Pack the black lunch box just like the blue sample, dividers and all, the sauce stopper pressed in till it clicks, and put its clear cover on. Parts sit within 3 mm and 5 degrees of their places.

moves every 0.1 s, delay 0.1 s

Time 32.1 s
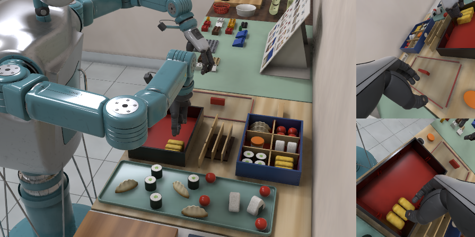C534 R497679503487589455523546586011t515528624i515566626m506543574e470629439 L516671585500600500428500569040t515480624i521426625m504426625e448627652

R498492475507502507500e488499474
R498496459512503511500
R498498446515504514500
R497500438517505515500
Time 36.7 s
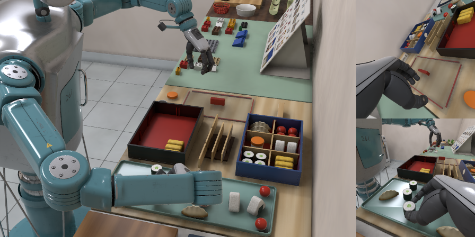C534 R486684446438577516526500597013t515527624i515565626m507543569e443641407 L516671585500600500428500569040t515480624i521426625m504426625e448627652

R493479530500488501500e511494507
R489489544500483501500e518501514
R487496554500479500500e524504521
R485499559501477500500e528506528
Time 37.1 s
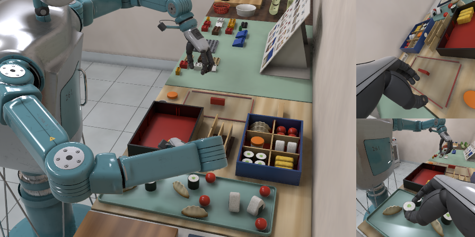C534 R483674457436577506509500600012t515527624i515565626m507543569e447638410 L516671585500600500428500569040t515480624i521426625m504426625e448627652

R485500560501477501500e530507534
R485500558500478501500e530506538
R486500555500479500500e528505542
R487501548501481500500e524504541
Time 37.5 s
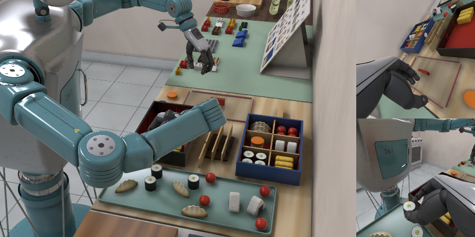C534 R477674482437576484475500597012t515527624i515565626m507543569e460641424 L516671585500600500428500569040t515480624i521426625m504426625e448627652

R489503540501484500500
R492511528500489500500
R495516518500494500500
R498515508501497500500
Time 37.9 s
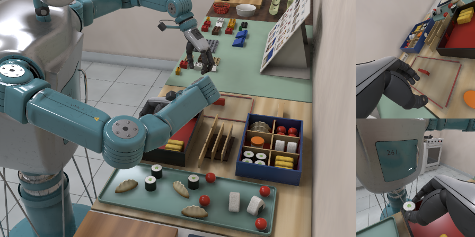C534 R472676499443576469453500588012t515527624i515565626m507543569e468643440 L516671585500600500428500569040t515480624i521426625m504426625e448627652

R500511502
R500506500
hold
hold
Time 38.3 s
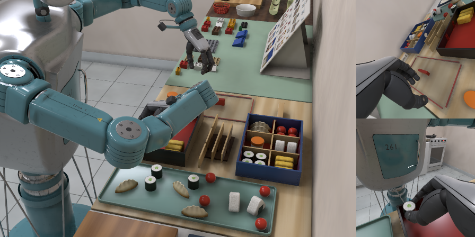C534 R472681501444576468450499587012t515527624i515565626m507543569e469645443 L516671585500600500428500569040t515480624i521426625m504426625e448627652

hold
hold
R500506499500501501500
R500512499500501502500
R501515499
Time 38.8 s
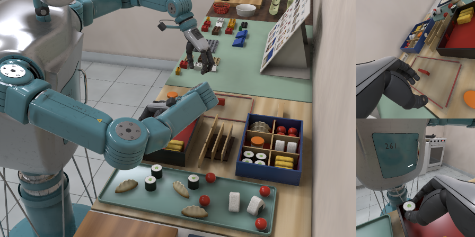C534 R472683501443576469451499587012t515527624i515565626m507543569e468646442 L516671585500600500428500569040t515480624i521426625m504426625e448627652

R501515500
R500512500
R500508500t500503500
R500504500t500501500i500499500
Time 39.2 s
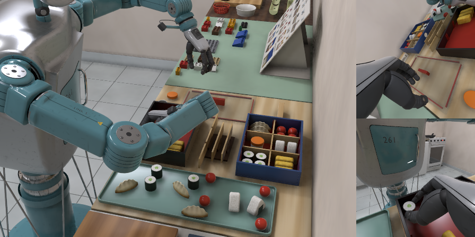C534 R472688500442575469451499587012t515527624i515565626m507543569e468649443 L516671585500600500428500569040t515480624i521426625m504426625e448627652

Rt500499500i500501500
Rt500499500i500502500
Rt500498500i500502500
Rt500497500i500503500
hold
Ri500503500m500500501
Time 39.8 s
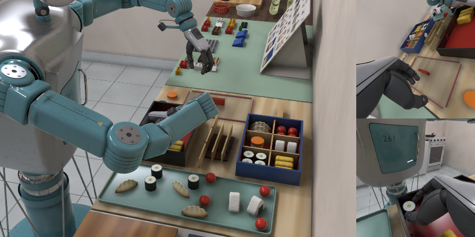C534 R472689500442575469451499587017t515524624i515568626m507543569e468650443 L516671585500600500428500569040t515480624i521426625m504426625e448627652

Rt500501500m500500502
Rt500501500
R500499500m500500502
R500496500m500500502
R500492500i500499499m500500502
R500489500m500500502
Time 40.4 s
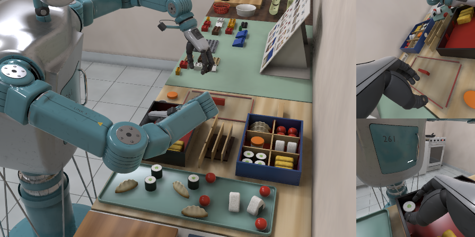C534 R472688500442575469451499587018t515524624i515570626m507543571e468649443 L516671585500600500428500569040t515480624i521426625m504426625e448627652

R500487500m500500502e502491498
R500489500
R500492500
hold
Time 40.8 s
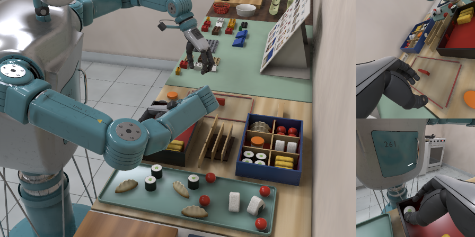C534 R472683500442576469451499587017t515524624i515570625m507543574e468646443 L516671585500600500428500569040t515480624i521426625m504426625e448627652

hold
R500500500
hold
R500499500
R500494500
R501490498t500496500i500504500
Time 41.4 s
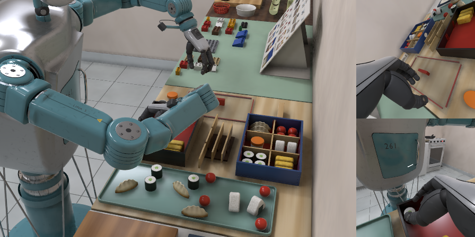C534 R472682500442575469451499587017t515524624i515570625m507543574e468646442 L516671585500600500428500569040t515480624i521426625m504426625e448627652

R504491492502502496500
R507494483504504491500
R512497471506506486500
R516499463507507482500
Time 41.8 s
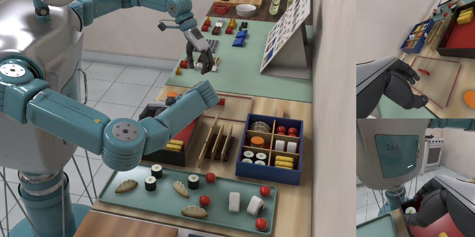C534 R474679497446580473454499589023t515521624i515573625m507543574e467644437 L516671585500600500428500569040t515480624i521426625m504426625e448627652

R517500462508508481500
R515501465508508482500e474492461
R512501472506506485500
R509501478504505489500
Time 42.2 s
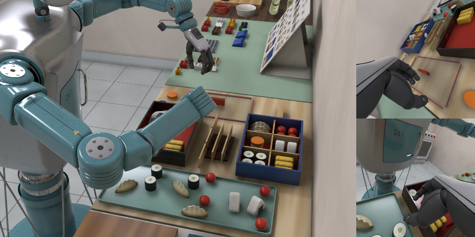C534 R481679482468594487464500593023t515520624i515573625m507543574e457641420 L516671585500600500428500569040t515480624i521426625m504426625e448627652

R506501485503503493500
R504500491502502495500
R502500496
hold
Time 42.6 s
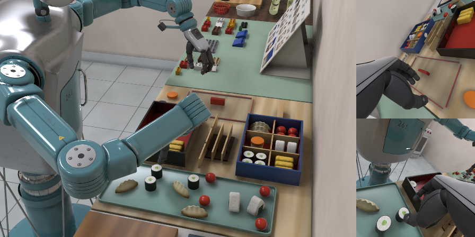C534 R485680475479598494469500595023t515520624i515573625m507543574e450640413 L516671585500600500428500569040t515480624i521426625m504426625e448627652

hold
hold
hold
R501506500
R501513500
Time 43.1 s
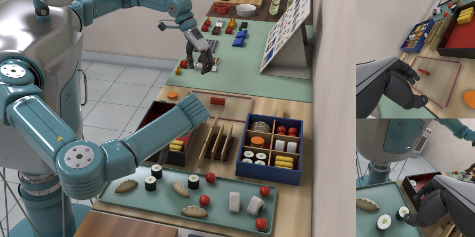C534 R485680475480598494469500595023t515520624i515573625m507543574e450640413 L516671585500600500428500569040t515480624i521426625m504426625e448627652

R500519500
R500521500
R500517500
R500511500
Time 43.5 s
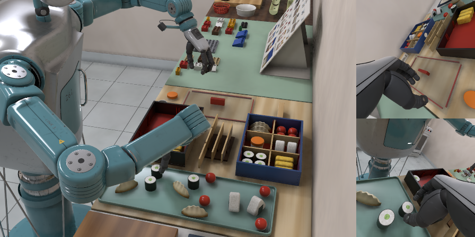C534 R485688475480598494469500595023t515520624i515573625m507543574e450643413 L516671585500600500428500569040t515480624i521426625m504426625e448627652

hold
R500501500
Rt500504500i500498500
Rt500506500i500496500
hold
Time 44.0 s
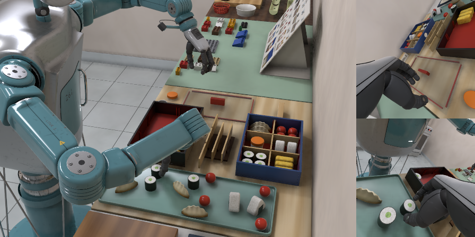C534 R485690475480598494469500595023t515521624i515573625m507543574e449644414 L516671585500600500428500569040t515480624i521426625m504426625e448627652

Rt500505500i500496500
Rt500504500i500496500
Rt500504500
Rt501500500i499500500
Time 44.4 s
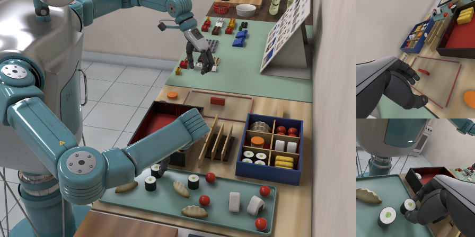C534 R485690475480598494469500595014t515527624i515569625m507543574e449644414 L516671585500600500428500569040t515480624i521426625m504426625e448627652

Rt500503499i500497499m500500498
Rm500500497
Rt500504499i501496499
Rm500500497
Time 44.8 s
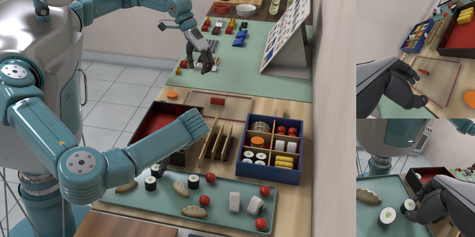C534 R485690475480598494469500595013t515528624i515568625m507543572e449644414 L516671585500600500428500569040t515480624i521426625m504426625e448627652

hold
Ri500497500m500501498
R500499500
R500493500500500499500
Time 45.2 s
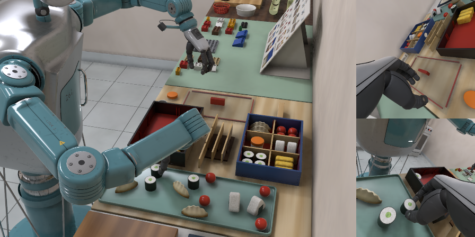C534 R485690475480598494469500595013t515528624i515568625m507543569e449644414 L516671585500600500428500569040t515480624i521426625m504426625e448627652

R499484501
R498472504500498500500
R498464509500494501500
R496470522500486501500e521486517
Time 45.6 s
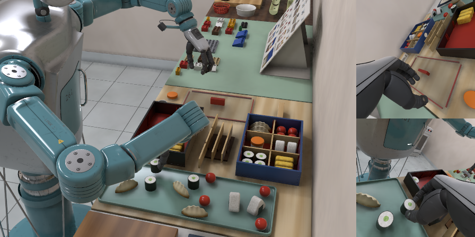C534 R485683476481598493468500595013t515528624i515568625m507544569e450642413 L516671585500600500428500569040t515480624i521426625m504426625e448627652

R493481535499478501500e530491530
R491492542499474501500e532498540
R491500541500475501500
R492509532500480501500
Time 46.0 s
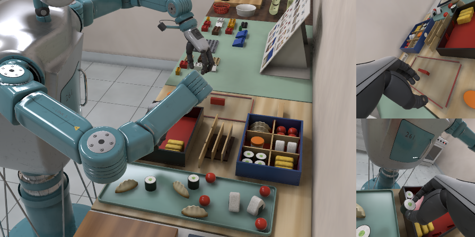C534 R482674488482598487443500582013t515528624i515567625m507544569e461638425 L516671585500600500428500569040t515480624i521426625m504426625e448627652

R495516521500486501500
R498516511500493500500
R499512504
R500506500
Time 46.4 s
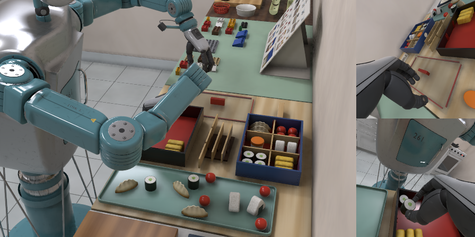C534 R480679498485597483426500567012t515528624i515567625m507544569e467641436 L516671585500600500428500569040t515480624i521426625m504426625e448627652

hold
R500501500
hold
hold
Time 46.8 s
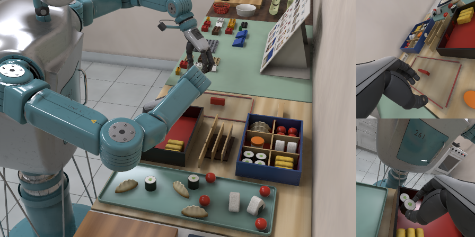C534 R480681498485597483426500567012t515528624i515567625m507544569e467642436 L516671585500600500428500569040t515480624i521426625m504426625e448627652

hold
R501505499500500502500
R501511498500500503500
R501515499
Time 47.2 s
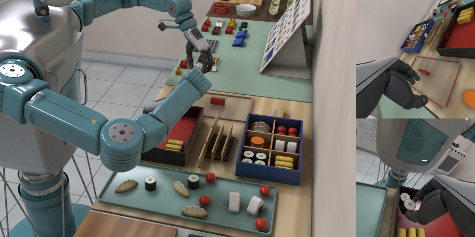C534 R480682498483597484426499567012t515528624i515567625m507544569e467643436 L516671585500600500428500569040t515480624i521426625m504426625e448627652

R500515500500499501500
R500512500
R500508500t499502500m500500499
R500504500t500501500i500499500m500500499
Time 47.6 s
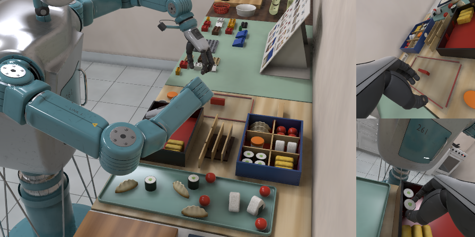C534 R480688498482597483426497567012t515528624i515567625m507544569e466646437 L516671585500600500428500569040t515480624i521426625m504426625e448627652

Rt500499500i500501500m500500501
Rt500499500i500502500m500500501
Rt500498500i500502500
hold
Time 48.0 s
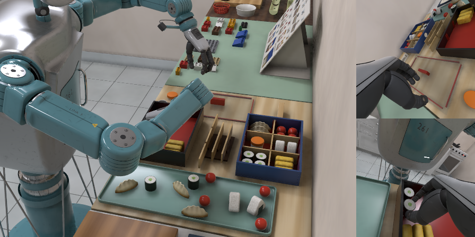C534 R480689498482597483426498567014t515527624i515569625m507544569e466646437 L516671585500600500428500569040t515480624i521426625m504426625e448627652

hold
R500496500t500498500m500500502
R500492500
R500489500
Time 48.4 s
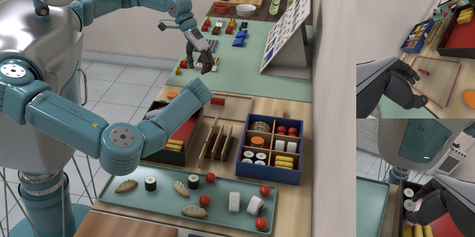C534 R480688498482597483426498567016t515525624i515570625m507544570e466646437 L516671585500600500428500569040t515480624i521426625m504426625e448627652

R500487500m499500502
R500488500m499500502e502491499
R500492500t501499500
R500496500m500500502
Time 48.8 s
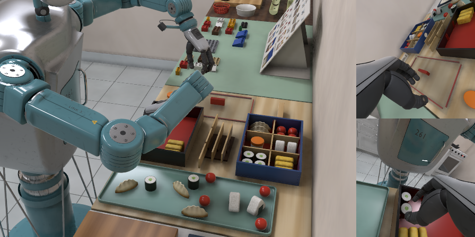C534 R480683498482597483426498567017t515525624i515570625m506544572e467643437 L516671585500600500428500569040t515480624i521426625m504426625e448627652

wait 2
Rm500500501
hold
R500495500
R500491499500501500500t500497500i500503500
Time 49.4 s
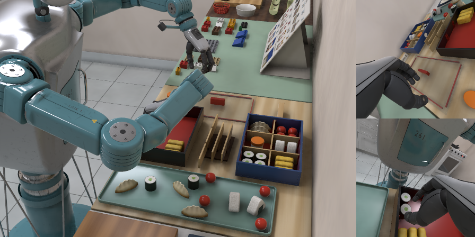C534 R480682498482597483426498567018t515524624i515570625m506543574e467643437 L516671585500600500428500569040t515480624i521426625m504426625e448627652

R500491493501504498500t500496500
R500494484501508497500
R500497472502514495500
R501501463503519494500
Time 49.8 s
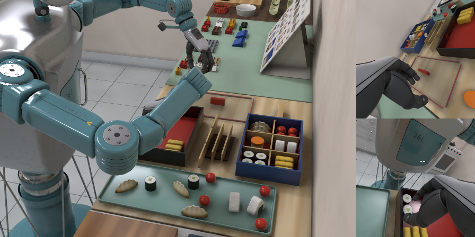C534 R480679493484598486432499573023t515520624i515573625m506544574e465641432 L516671585500600500428500569040t515480624i521426625m504426625e448627652

R501502456504522492500
R500502455504523492500
R500501459504521492500e456492459
R500501464503518494500e460490468
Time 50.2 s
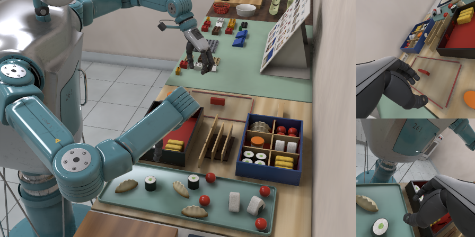C534 R480679475492600495459501591023t515520624i515573625m506544574e449641412 L516671585500600500428500569040t515480624i521426625m504426625e448627652

R500501472502514495500
R500501478502510496500
R500501485501507497500
R500501491500504499500
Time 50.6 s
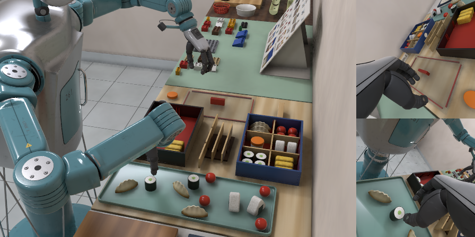C534 R481680464499600500477500597023t515520624i515573625m506544574e434638401 L516671585500600500428500569040t515480624i521426625m504426625e448627652

R501500497500502500500
R501500499
R500500500
hold
hold
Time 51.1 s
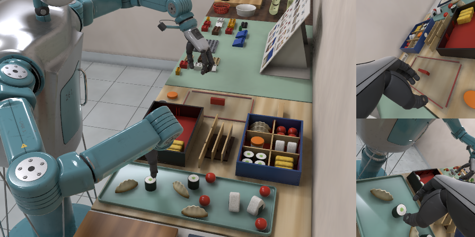C534 R481680463500600500480500598023t515520624i515573625m506544574e431637400 L516671585500600500428500569040t515480624i521426625m504426625e448627652

hold
R500506500500500499500
R500513500
R500519499
R500520500
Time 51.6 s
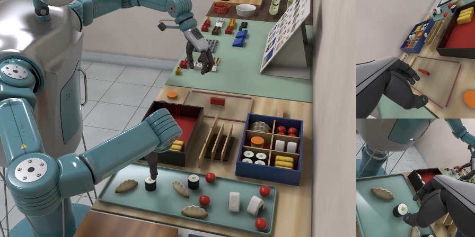C534 R481682463501600500480500598023t515520624i515573625m506544574e431638400 L516671585500600500428500569040t515480624i521426625m504426625e448627652

R500517500
R500511500
R500505500
hold
